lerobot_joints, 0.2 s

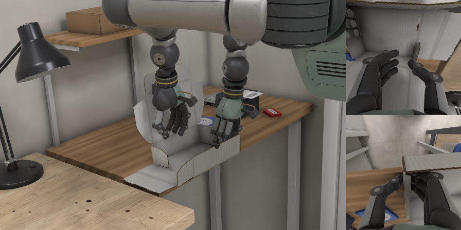R joints 85 38 -113 100 -59 -12 61, 517 -190 24, 11 5 -99, 1 100 5, 3, tips 0 -6 144, 23 15 145, 0 14 145, -23 14 145. L joints 93 12 -110 82 -61 1 69, 583 -5 106, 12 -14 -98, 5 99 -13, 20, tips 0 19 145, 23 -18 147, 0 -18 147, -23 -18 146. Torso joints 876. Base. Camera -353 1012 616, 64 -70 -32, -75 -66 -6
{"right_j1.pos": 85.3, "right_j2.pos": 38.2, "right_j3.pos": -113.0, "right_j4.pos": 100.1, "right_j5.pos": -59.4, "right_j6.pos": -12.1, "right_j7.pos": 60.7, "right_grip.pos": 3, "right_thumb_x.pos": 0.0, "right_thumb_y.pos": -6.4, "right_thumb_z.pos": 143.8, "right_index_x.pos": 23.0, "right_index_y.pos": 14.8, "right_index_z.pos": 145.2, "right_middle_x.pos": 0.0, "right_middle_y.pos": 14.4, "right_middle_z.pos": 145.0, "right_ring_x.pos": -23.0, "right_ring_y.pos": 14.0, "right_ring_z.pos": 145.2, "left_j1.pos": 93.3, "left_j2.pos": 11.6, "left_j3.pos": -110.1, "left_j4.pos": 82.4, "left_j5.pos": -61.2, "left_j6.pos": 1.5, "left_j7.pos": 69.3, "left_grip.pos": 16, "left_thumb_x.pos": 0.0, "left_thumb_y.pos": 19.3, "left_thumb_z.pos": 144.8, "left_index_x.pos": 23.0, "left_index_y.pos": -18.4, "left_index_z.pos": 146.8, "left_middle_x.pos": 0.0, "left_middle_y.pos": -18.4, "left_middle_z.pos": 146.5, "left_ring_x.pos": -23.0, "left_ring_y.pos": -18.4, "left_ring_z.pos": 146.4, "t1.pos": 875.8, "forward.pos": 0.0, "left.pos": 0.0, "turn_left.pos": 0.0}

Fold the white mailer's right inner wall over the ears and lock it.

{"right_j1.pos": 84.4, "right_j2.pos": 43.3, "right_j3.pos": -113.2, "right_j4.pos": 101.5, "right_j5.pos": -52.5, "right_j6.pos": -10.1, "right_j7.pos": 55.5, "right_grip.pos": 0, "right_thumb_x.pos": 0.0, "right_thumb_y.pos": 18.4, "right_thumb_z.pos": 127.8, "right_index_x.pos": 23.0, "right_index_y.pos": 2.1, "right_index_z.pos": 140.4, "right_middle_x.pos": 0.0, "right_middle_y.pos": 2.6, "right_middle_z.pos": 140.9, "right_ring_x.pos": -23.0, "right_ring_y.pos": 1.6, "right_ring_z.pos": 140.9, "left_j1.pos": 90.9, "left_j2.pos": 12.4, "left_j3.pos": -106.7, "left_j4.pos": 80.4, "left_j5.pos": -57.0, "left_j6.pos": 5.7, "left_j7.pos": 67.0, "left_grip.pos": 19, "left_thumb_x.pos": 0.0, "left_thumb_y.pos": 21.6, "left_thumb_z.pos": 144.8, "left_index_x.pos": 23.0, "left_index_y.pos": -20.0, "left_index_z.pos": 146.8, "left_middle_x.pos": 0.0, "left_middle_y.pos": -19.9, "left_middle_z.pos": 146.6, "left_ring_x.pos": -23.0, "left_ring_y.pos": -20.0, "left_ring_z.pos": 146.4, "t1.pos": 876.3, "forward.pos": -0.1, "left.pos": 0.0, "turn_left.pos": 0.0}
